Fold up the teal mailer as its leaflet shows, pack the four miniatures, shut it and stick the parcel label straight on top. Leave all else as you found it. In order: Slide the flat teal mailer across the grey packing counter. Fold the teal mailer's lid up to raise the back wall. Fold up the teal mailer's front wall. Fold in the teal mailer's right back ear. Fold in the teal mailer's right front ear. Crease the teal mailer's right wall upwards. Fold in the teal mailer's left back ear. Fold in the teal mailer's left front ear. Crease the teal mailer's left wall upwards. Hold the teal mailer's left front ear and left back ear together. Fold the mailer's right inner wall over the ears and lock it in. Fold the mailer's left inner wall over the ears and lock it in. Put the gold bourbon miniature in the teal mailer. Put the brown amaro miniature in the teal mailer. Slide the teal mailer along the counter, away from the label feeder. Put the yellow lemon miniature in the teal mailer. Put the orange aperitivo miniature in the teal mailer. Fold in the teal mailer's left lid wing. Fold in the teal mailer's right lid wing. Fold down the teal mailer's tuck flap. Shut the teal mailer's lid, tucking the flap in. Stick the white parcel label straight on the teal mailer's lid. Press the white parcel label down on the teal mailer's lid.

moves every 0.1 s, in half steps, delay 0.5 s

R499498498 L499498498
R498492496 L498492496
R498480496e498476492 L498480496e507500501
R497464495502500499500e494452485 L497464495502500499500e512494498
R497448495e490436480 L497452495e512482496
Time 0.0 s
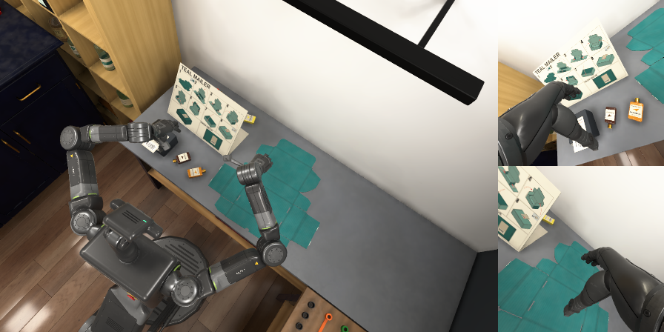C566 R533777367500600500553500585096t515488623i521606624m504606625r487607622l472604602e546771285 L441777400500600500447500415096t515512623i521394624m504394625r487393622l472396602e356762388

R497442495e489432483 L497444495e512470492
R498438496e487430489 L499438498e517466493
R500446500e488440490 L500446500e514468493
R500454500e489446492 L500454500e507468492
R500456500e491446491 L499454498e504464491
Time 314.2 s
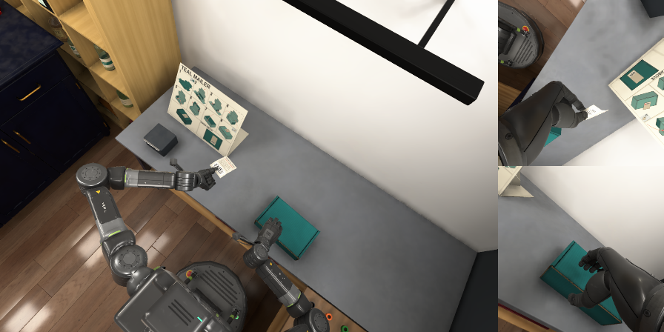C566 R548813312513597519554477581061t515509625i521585625m504585625r488586622l472587609e580779221 L490794373571531564523405521000t515457624i517447626m506455563r490457556l478458551e391739337

R521496496496488500500i500499500r500498500l500498500 L523498479499498498500
R544494493494472501500t500505500i500497500m500499500 L550500461
R567490490489458501500t500502500i500498500m500498500 L573502442498496496500
R578488489488452502500t500505500i500497500 L587502433496494497500
R580486490488448502500t500499500i500499500 L592502425495494496500
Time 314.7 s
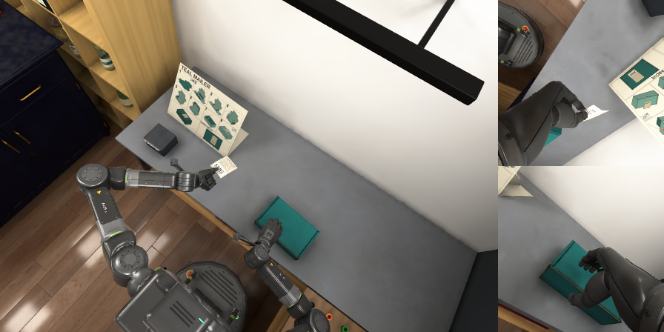C566 R549813312513597519554477581061t515509625i521585625m504585625r488586622l472587609e580779221 L491794373571531564523405521000t515457624i517447626m506455563r490457556l478458551e391739337

R580486490486446503500t500499500 L593502427495494496500
R579486488486446503500i500501500 L592504425497494495500
R582486489488446502500 L592504425497494495500
R580486490488446502500 L590504426497496495500t503488495
R581486492488446502500 L590502426495496496500
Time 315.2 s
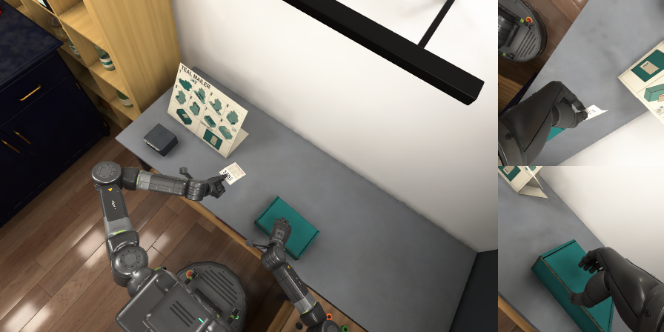C566 R559811310509599514532484593057t515512625i521583625m504583625r488584622l473585609e589770212 L503794363570530565520405523000t515457624i517447626m506455563r490457556l478458551e402744342

R579486491488446502500 L590502426495494496500
R578486489486446503500 L590504426495494496500
R576484490486444503500 L590504426497494495500
R572486492488446502500 L588504427498496496500
R562488493489452501500 L588502427497496495500
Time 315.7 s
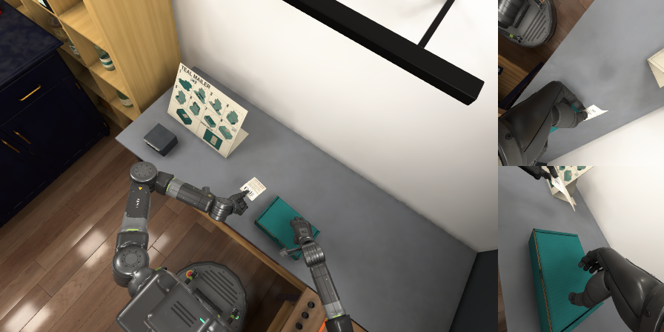C566 R580809308503600505487496599057t515511625i521583625m504583625r488584622l473585609e598753206 L526796346568530567515405527000t515457624i517447626m506455563r490457556l478458551e430754346

R549490495491462500500 L587502428495496496500
R527494495495478498500 L577504435495496496500
L565508446496496497500
R499496498499498498500 L542520464496498500500
L519532481495498503500
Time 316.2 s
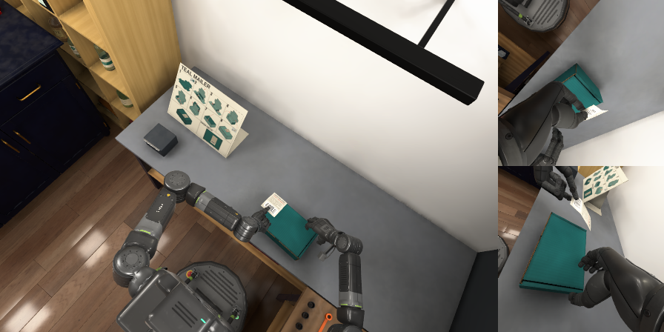C566 R600806306500600494445505583057t515511625i521583625m504583625r488584622l473585609e597750215 L549797328565529570511405530000t515457624i517447626m506455563r490457556l478458551e458760340

L504538495493500504500
L499536498493500504500
L498532501494500505500
L497528499496500505500
L497518499
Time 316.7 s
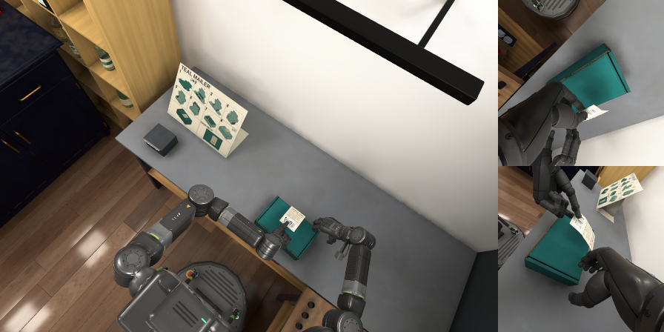C566 R607805305502599490431508572057t515511625i521583625m504583625r488584622l473585609e595748224 L568801314563531571508406534000t515457624i517447625m506455563r490457556l478458551e479764327

L497506499498502501500
hold
hold
hold
hold
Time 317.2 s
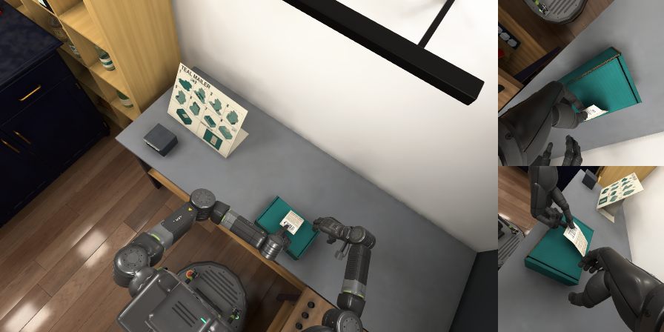C566 R607805305502599490431509572057t515511625i521583625m504583625r488584622l473585609e595748224 L569809313561537570511408538000t515457624i517447625m506455563r490457556l478458551e479766325

L496498500
R493496499 L494498501
hold
hold
hold
L496486500
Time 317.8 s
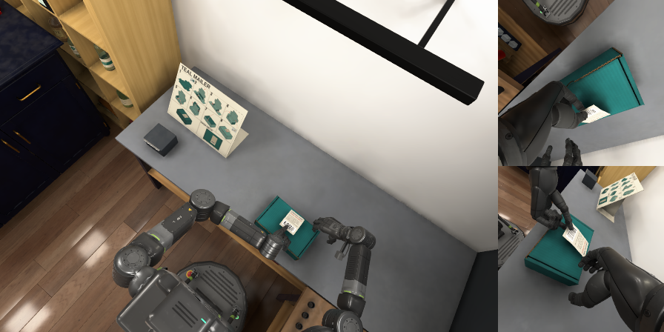C566 R607805305502599490431509572057t515511625i521583625m504583625r488584622l473585609e595748224 L569810313562537569512409539000t515457624i517447625m506455563r490457556l478458551e479767325

L491476500500504500500
L485478501500508500500
L482492500500510500500
L487508500
L493518499
L497516499
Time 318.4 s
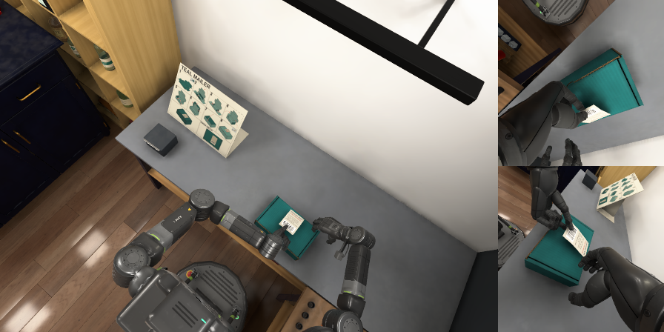C566 R606805305502599490431509572057t515511625i521583625m504583625r488584622l473585609e595748224 L568809313562537569512409539000t515457624i517447625m506455563r490457556l478458551e478766326

hold
hold
hold
R478500514e497496508
R459504530e492498520
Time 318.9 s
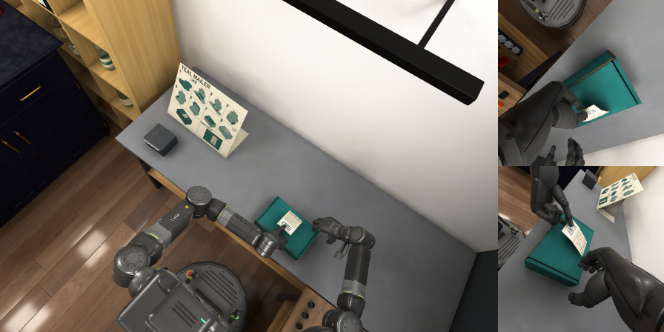C566 R606805305502599490431509572057t515511625i521583625m504583625r488584622l473585609e595748224 L566809313565538566514409538000t515457624i517447625m506455563r490457556l478458551e475766328

R437508548e485504532 L498498501
R431514554e482508539
R434524550
R447530541
R461532529
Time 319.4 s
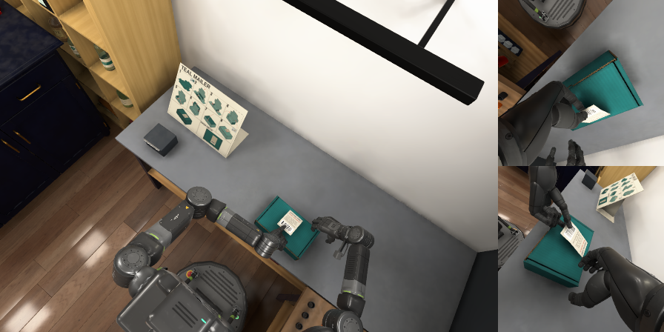C566 R604805306502599490431508572057t515511625i521583625m504583625r488584622l473585609e595748224 L566810313565537566514409538000t515457624i517447625m506455563r490457556l478458551e475767328

R474530520
R487524509 L497498499
R493522504
R497520499
R497518499
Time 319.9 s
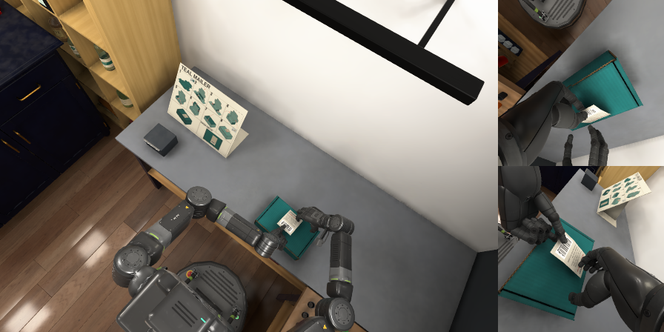C566 R590811318502599490431509572057t515511625i521583625m504583625r488584622l473585609e591750233 L566810313565538566514409538000t515457624i517447625m506455563r490457556l478458551e475767328

R497510499
hold
hold
Rm499502501 Lt502492497i501510496
Lt501497499i501503499
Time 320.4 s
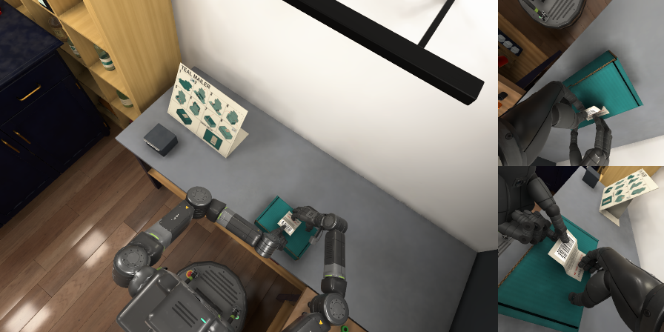C566 R588817320502599490431508572057t515511625i521583625m504582625r488584622l473585609e588754236 L566810313565537566514409538000t515457624i517447626m506455563r490457556l478458551e475767328

Lt500501500i500499500
Rm499503502 Lt500501500i500498500
Ri499502501 Lt500502500i500498500
Rm499504502 Lt500502500i499497500
Lt500506500i499494500m500500502r500501501l500501501
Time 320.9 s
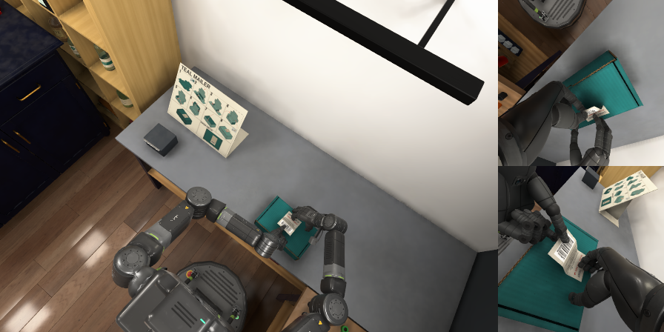C566 R587817320501600491431507572056t515511625i521582625m504581624r488584622l473585609e588754236 L566810313565538566514409538000t515458624i516447625m506455563r490457556l478458551e475767328

Ri501499500 Lt500510500i498489500m500499504r500502504
Ri501499499m499505502 Li498488500m500501505r500501504l501502505
Li498489500m500502507r500501507l500501503
Rm500506502 Lr500501505l501502506
Lm500499503r500501505
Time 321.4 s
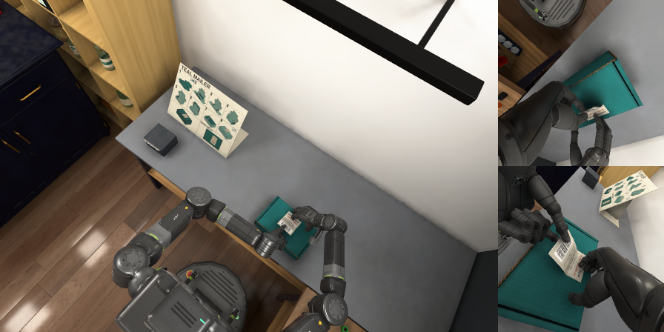C566 R587817320501600491431507572057t515511625i520584626m504581625r488584622l473585609e588754236 L566810313565537566514409538000t515460624i516445625m506455563r490457556l478458551e475767328

Lm500500502r500500502l501501504
Li500501500m500500502r500500502
Li500502500m500500502
Li500503500m500500502
Li500504500
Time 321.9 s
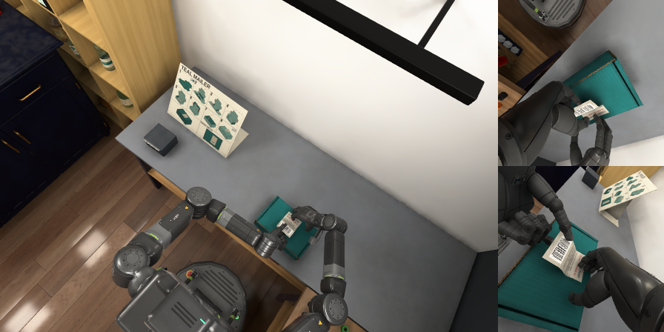C566 R587817320501600491431507572057t515511625i521583625m504583625r488584622l473585609e588754236 L566810313565537566514409538011t515470624i515431625m506457571r490460564l478461556e475767328

Li500504500
Li500504500
hold
L495498498
L491496496i500502500
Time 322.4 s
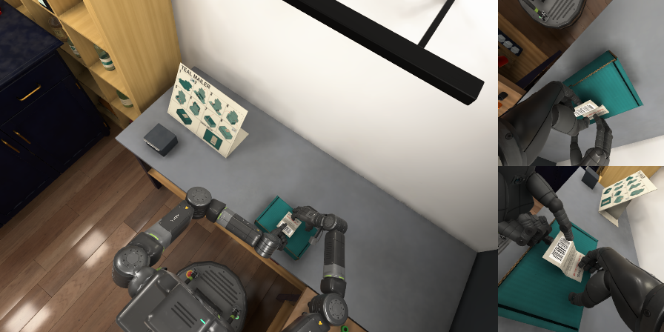C566 R588817320502600491431507572057t515511625i521583625m504583625r488584622l473585609e588754236 L566810313565537566514409538011t515470624i515433625m507456574r490460566l479461559e475767328

L488496490
L485496488
L482496482
L480494479
L477494478i500500499
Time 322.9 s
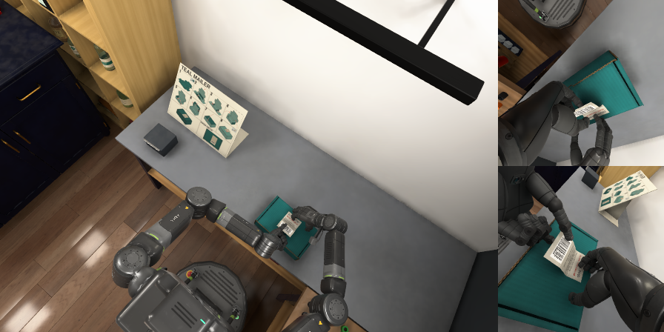C566 R588817320501600491431507572057t515511625i521583625m504583625r488584622l473585609e588754236 L566810313565537566514409538009t515470624i515436626m507456574r490460566l479461559e475767328

Rm499504501 L476496476i500499500
L481498481i500499500
L490498489
hold
Rm500504501 L497498499
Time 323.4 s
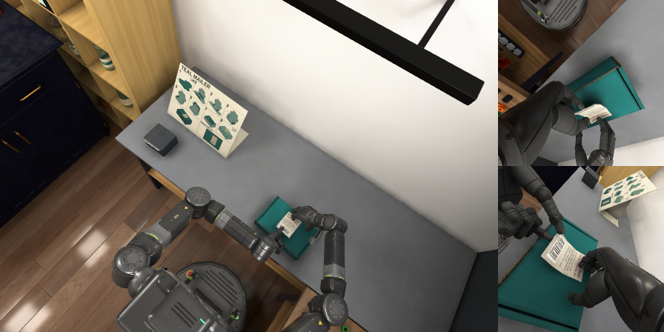C566 R587817320502600491431507572057t515511625i521583625m504583625r488584622l473585609e588754236 L562809309565537566514409538008t515470624i515437626m507456574r490460566l479461559e475768328

hold
L494496501
L475488508
R499508494 L452480520
R497508481 L429472537502502499500
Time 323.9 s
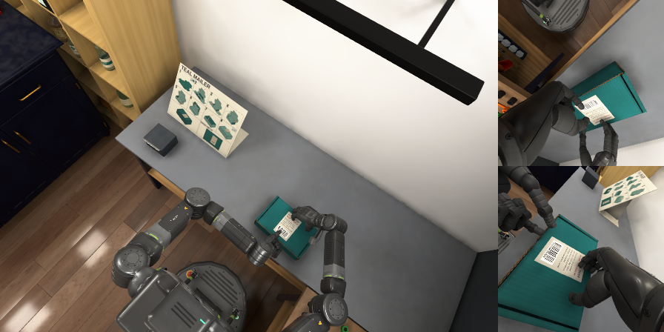C566 R587817320502600491431507572057t515511625i521583625m504583625r488584622l473585609e588754236 L560809306565537566514409538009t515470624i515436625m507456574r490460566l479461559e474768328

R495508464 L418472550504504500500
R483508446 L416474564509506500500
R472510438m501499501 L422480572512508501500
R462510436e524500438 L425484577513510502500
R458510441m502497501 L429486580513512502500
R461510446m502495501 L428486582514512502500
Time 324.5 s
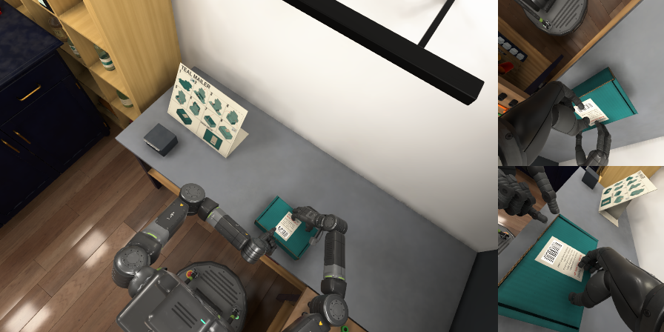C566 R588817319502600492431507572059t515511625i521583625m503586625r488584622l473585609e589755233 L549805311566537565514408538009t515470624i515436625m507456574r490460566l479461559e463766335

R466506457m502493501 L430486582513510500500
R477490474m502492501 L436488572512508501500
R490474498m501492500 L446488562510508502500
R509470534 L458490549510508502500
R519480562m499500499 L467492537
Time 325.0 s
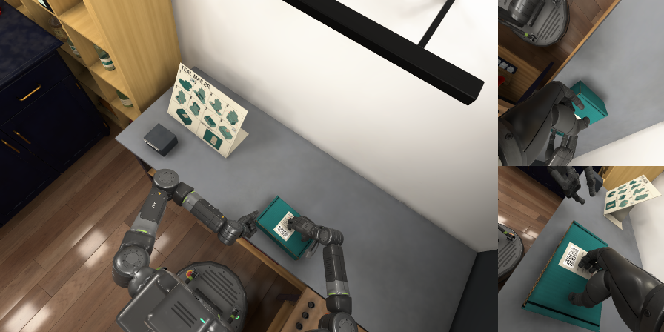C566 R580818306502600492431507572060t515511625i521583625m503589626r488584622l473585609e595755218 L531801329571532563518405527009t515470624i515436625m507456574r490460566l479461559e437758345

R524492573m499502499 L482496521504502500500
R523496571
R520504555 L497498499
R515514537
R508522516e484502526
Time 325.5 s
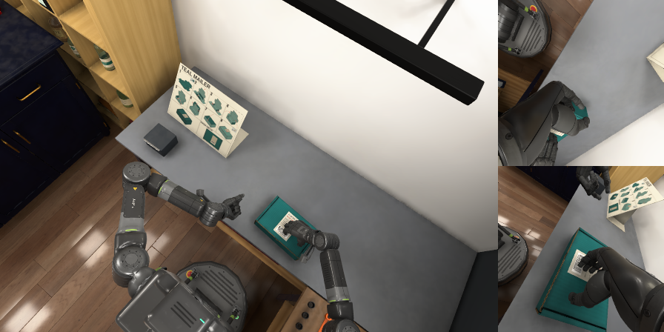C566 R577814305502600490431508572056t515511625i521583625m505581626r488584622l473585609e595753218 L518798344575527560520404518009t515470624i515436625m507456574r490460566l479461559e419752345

R501526502
R491516487
R482508473
R472508463
R464508456
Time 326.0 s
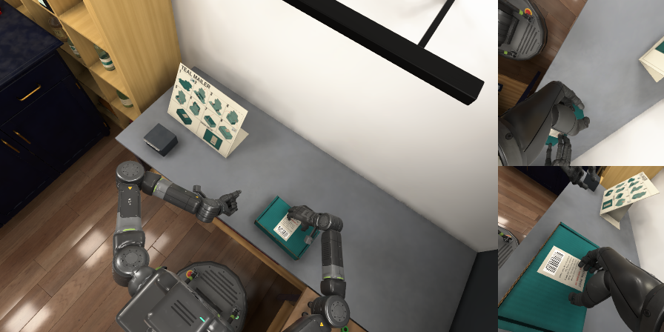C566 R582815320502599490431509572057t515511625i521583625m504583625r488584622l473585609e588754235 L515798347576526560520403516009t515470624i515436625m507456574r490460566l479461559e416751345

R462506452m501502502
R461506450m501503502
R464506458
R470504464m501503502
R480486474e510486481
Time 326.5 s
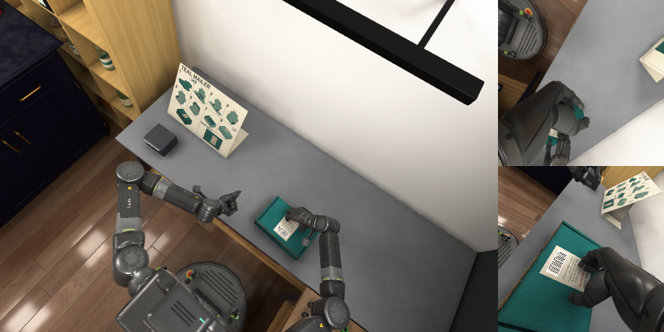C566 R580818318502600491431508572056t515511625i521583625m503581624r488584622l473585609e590755232 L515798347576526560520403516009t515470624i515436625m507456574r490460566l479461559e416751345

R493464483m501503501
R513448482
R534448471m500499499
R554442456500502500500
R565436448501506502500m499498499
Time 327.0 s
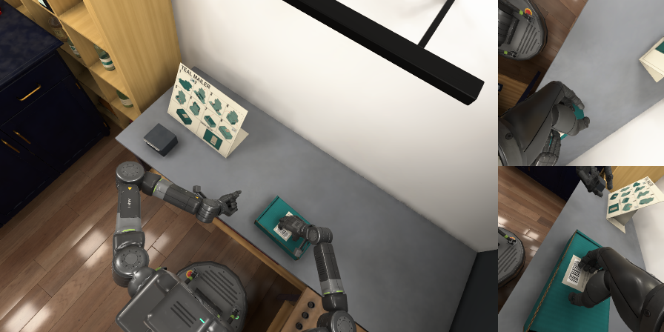C566 R572818309502600491431508572057t515511625i521583625m504582625r488584622l473585609e593756222 L515798346576526560520403516009t515470624i515436625m507456574r490460566l479461559e416751345

R571446441501516506500
R566466441503528510500
R556484448504534512500e509488426
R550494454504538512500
R543498457505538513500
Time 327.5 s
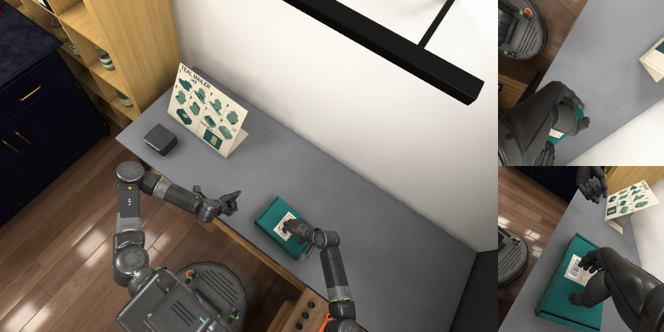C566 R576808303502599490431509572058t515511625i521583625m505584626r488584622l473585609e597750216 L515798347576526560520403516009t515470624i515436625m507456574r490460566l479461559e416750345

R542500456505538513500
R543498457504538512500
R543498457504538512500
R541498456505538513500
R541500456505536513500
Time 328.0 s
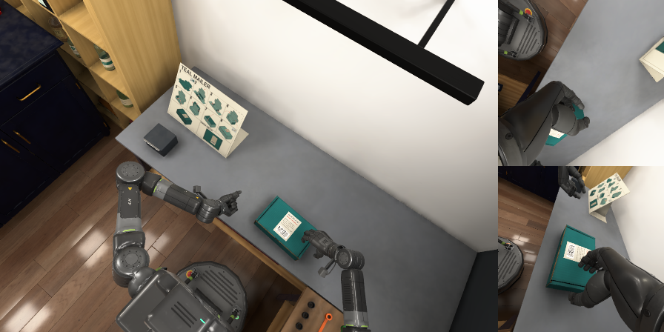C566 R593800289492599494452501588057t515511625i521583625m504583625r488584622l473585609e600746195 L515798346576526560521403516009t515470624i515436625m507456574r490460566l479461559e416751345

R538500460504534512500
R532498466502528508500
R525498474501522506500
R518498482503518505500
R508498489
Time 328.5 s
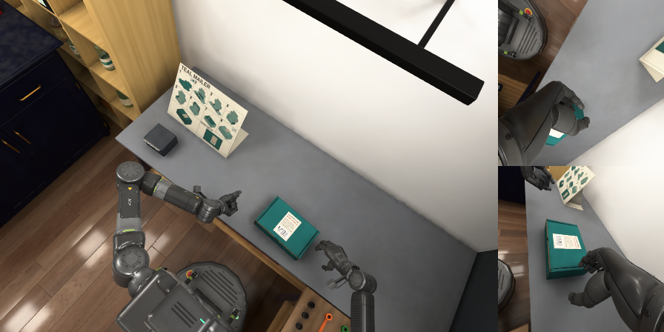C566 R603800280481598502479494598057t515511625i521583625m504583625r488584622l473585609e599745183 L515798346576526560520403516009t515470624i515436625m507456574r490460566l479461559e416751345

R502498495
hold
hold
R498498501
hold
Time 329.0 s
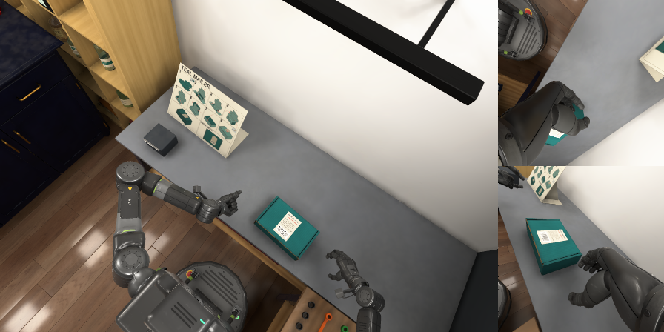C566 R611800273474596510504491600057t515511625i521583625m504583625r488584622l473585609e597744172 L515798346576526560521403516009t515470624i515436625m507456574r490460566l479461559e416751345

R499498503
hold
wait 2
R494500514498492496500 Lt500503500i500497500
R487504531497482495500 Lt500509500i500491500
R480508549497470490500e513510561 Lt500514500i500486500
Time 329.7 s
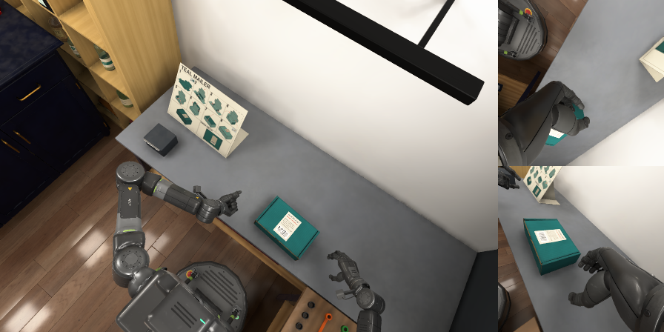C566 R611800273474596510505491599057t515511625i521583625m504583625r488584622l473585609e597744173 L515798346576526560521403516009t515470624i515436625m507456574r490460566l479461559e416751345

R478512557496466488500 Lt500517500i500483500
R476510562495462487500 Lt500518500i500482500
R474512563495462487500 Lt500515500i500486500
R476510562495462487500
R475512560495462487500 Lt500504500
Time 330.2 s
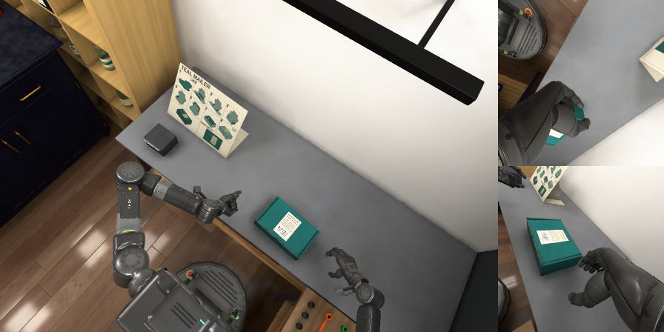C566 R610801276476597507497492600057t515511625i521583625m504583625r488584622l473585609e598745176 L515798346576526560521403516016t515475624i515431625m507456574r490460566l479461559e416751345

R475510560495462487500
R475510560495462487500
R475510560496462488500
R472514559496462488500
R467522558497470490500e476500584
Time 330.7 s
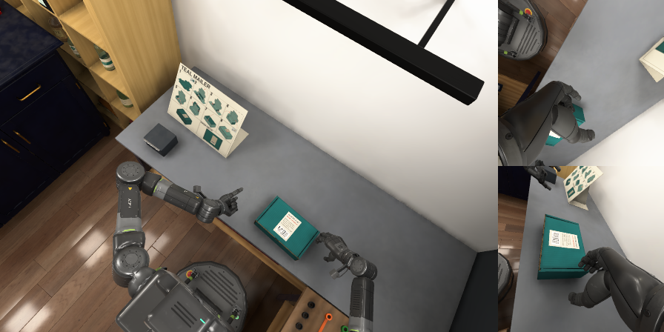C566 R604805291486599497464498593057t515511625i521583625m504583625r488584622l473585609e600748196 L515798346576526560521403516049t515497624i515410626m507456574r490460566l479461559e416750345

R465528554498478492500
R466532543499488494500
R470530529
R481524512
R493520504
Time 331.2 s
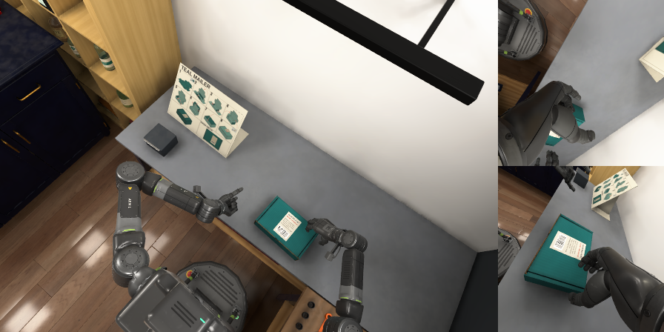C566 R599808306498600490436506577057t515511625i521583625m504583625r488584622l473585609e596750219 L515798347576526560521403516049t515497624i515409625m507456574r490460566l479461559e416750345

R499516498
R499514498
R499510498
R498506496
R494506489m500502501
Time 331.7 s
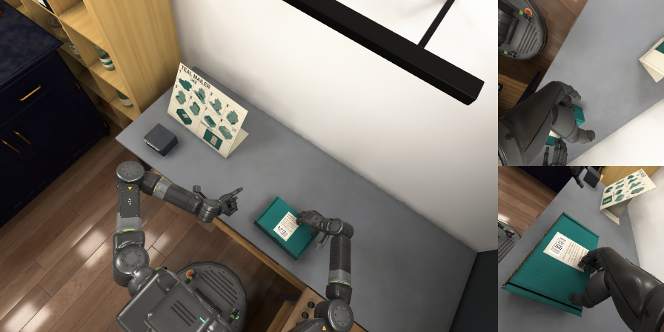C566 R592816314502599489431509572057t515511625i521583625m504583625r488584622l473585609e591753231 L515798347576526560520403516049t515497624i515409625m507456574r490460566l479461559e416751345

R489506483
R484506477m501503502
R480506474
R480506474m501504502
R481504476
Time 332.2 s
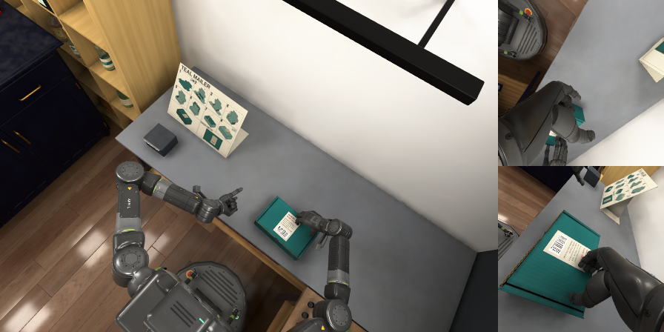C566 R592818315502600491431508572056t515511625i521583625m503581624r488584622l473585609e590754231 L515798347576526560520403516049t515497624i515409625m507456574r490460566l479461559e416751345

R487488484
R495468487t500497500i500503500m501506501r500502500l500503500
R511452483t500492500i500508500m501511500r500508500l500505499e514472484
R527446470t500487500i500513500m500511499r500513500l500509498e517470473
R541444449501506502500e523470452
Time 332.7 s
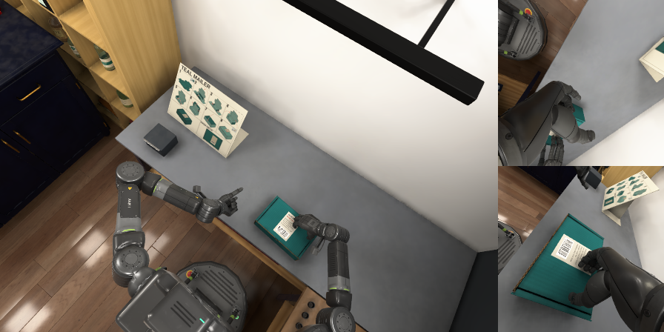C566 R588818311502600491431508572057t515511625i521583625m504582625r488584622l473585609e592754226 L515798346576526560520403516049t515497624i515409625m507456574r490460566l479461559e416751345

R549440438503512505500l500505498
R547454435502522508500l500503499
R539472441504530512500
R531486448504534512500
R527490452504536512500
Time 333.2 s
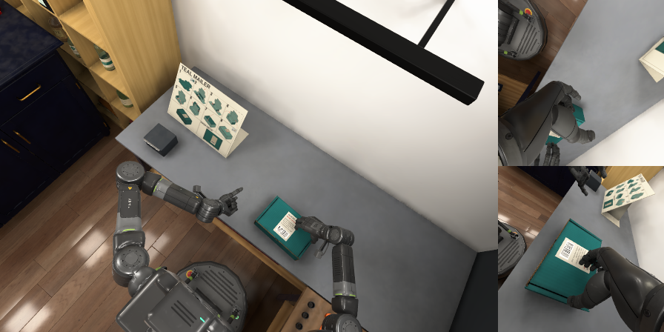C566 R591809306502599490431509572077t515501625i521593625m505594626r488593622l473592608e595750221 L515798347576526560520403516049t515497624i515409625m507456574r490460566l479461559e416751345

R523490454504536512500
R525490453504536512500
R524492451504536512500
R524492451504536512500
R524492451504536512500e494484436
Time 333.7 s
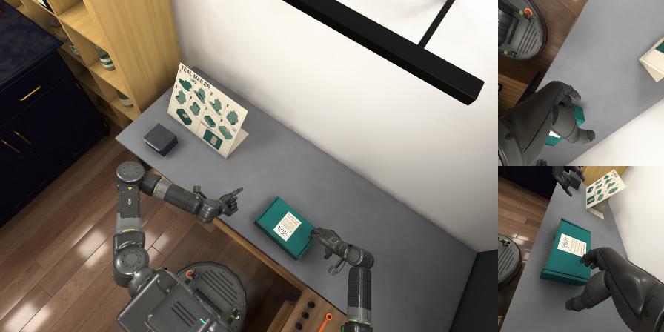C566 R601801291492599494451501587084t515497625i521596625m504596625r488597622l472597606e600747200 L515798346576526560521403516049t515497624i515409625m507456574r490460566l479461559e416750345

R525490453504534512500
R523492457504532512500
R517492464503526510500
R515494472502522508500
R510494479503516505500
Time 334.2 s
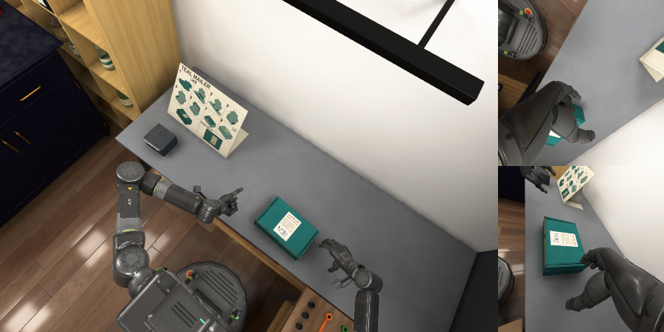C566 R607799280482598501478495597084t515497625i521596625m504596625r488597622l472597606e599746186 L515798346576526560521403516049t515497624i515409625m507456574r490460566l479461559e416750345

R504498487501510502500
hold
hold
hold
hold
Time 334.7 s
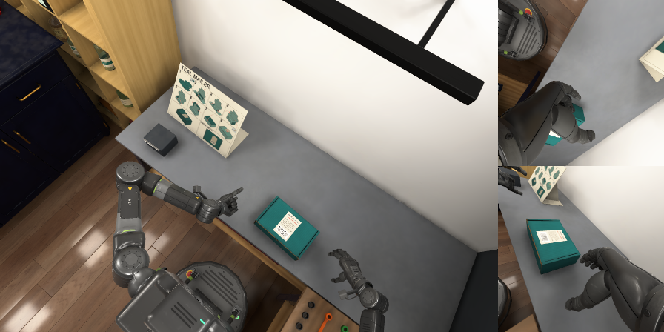C566 R612798271474596509503491600084t515497625i521596625m504596625r488597622l472597606e597742172 L515798346576526560520403516049t515497624i515409625m507456574r490460566l479461559e416751345

hold
hold
hold
hold
hold
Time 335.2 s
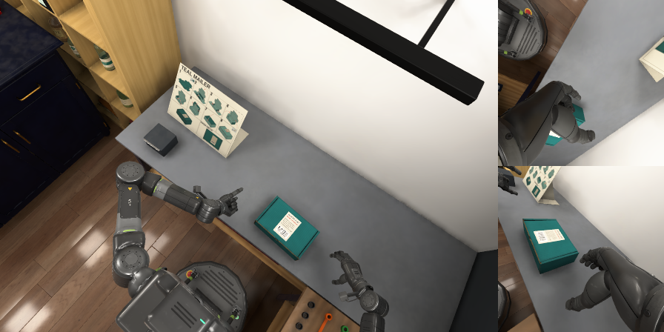C566 R613798271474596510505491600084t515497625i521596625m504596625r488597622l472597606e597742171 L515798346576526560521403516049t515497624i515409625m507456574r490460566l479461559e416751345

hold
hold
hold
hold
hold
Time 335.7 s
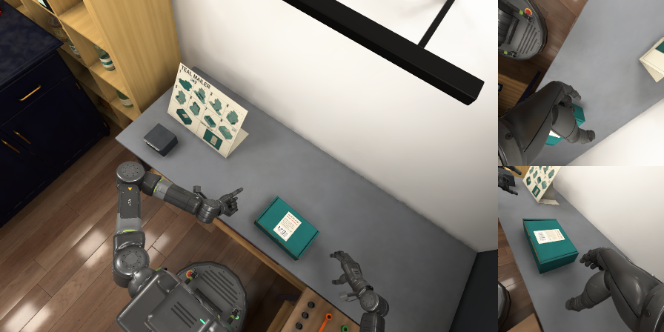C566 R613798271474596510505491600084t515497625i521596625m504596625r488597622l472597606e597742171 L515798346576526560521403516049t515497624i515409625m507456574r490460566l479461559e416751345

done
